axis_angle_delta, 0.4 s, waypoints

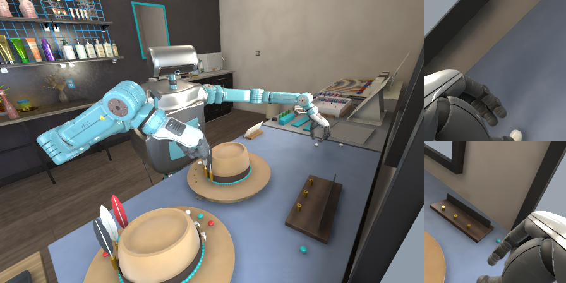R 562 -260 1062, -14 40 -91, 94 34 0, 9, tips 16 30 124, 16 64 125, 7 44 74. L 660 513 850, 0 0 -100, -100 0 0, 25, tips 15 -27 124, 24 -67 125, 6 -67 125. Base. Camera 911 -547 1320, -64 63 -44, 72 69 -6

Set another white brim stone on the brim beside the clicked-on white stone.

right position: 0.0 0.0 0.0; gripper: 0.9; thumb: 0.0 0.1 0.0; index: 0.0 0.0 0.0; middle: 0.0 0.0 0.0
left position: -0.1 0.0 -3.4; rotation: 0.12 -0.99 0.06 0.1; gripper: 2.5; thumb: 0.0 0.0 0.0; index: 0.0 0.1 0.0; middle: -0.1 0.0 0.0
base: 0.0 0.0 0.0
